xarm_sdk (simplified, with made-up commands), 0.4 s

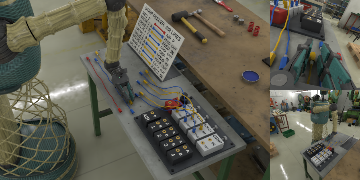R 621 -205 771, 29 -92 -28, -95 -30 -1, 22. Base. Camera 431 -1490 2052, 12 72 -69, 99 -16 0
arm.set_servo_cartesian([620.8, -205.0, 771.4, -178.8, -73.9, -73.5])
arm.set_gripper_position(166)
base.move(0.0, 0.0, 0.0)

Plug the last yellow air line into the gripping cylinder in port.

arm.set_servo_cartesian([620.9, -205.1, 767.8, -178.4, -73.6, -73.8])
arm.set_gripper_position(0)
